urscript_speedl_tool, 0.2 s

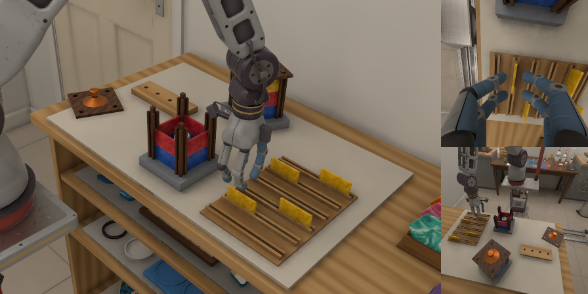R 75 663 860, -1 100 0, 56 1 83, 24, tips 19 -20 146, 18 20 147, -18 20 147, -18 -20 147. Camera 1624, 3 57 82, 100 -5 0

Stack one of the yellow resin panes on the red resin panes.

speedl(in_tool([-0.025, -0.006, 0.069, 0.00, 0.00, 0.50]), a=5)
rq_move(206)
set_thumb([0.000, 0.000, 0.000])
set_index([0.000, 0.000, 0.000])
set_middle([0.000, 0.000, 0.000])
set_ring([0.000, 0.000, 0.000])
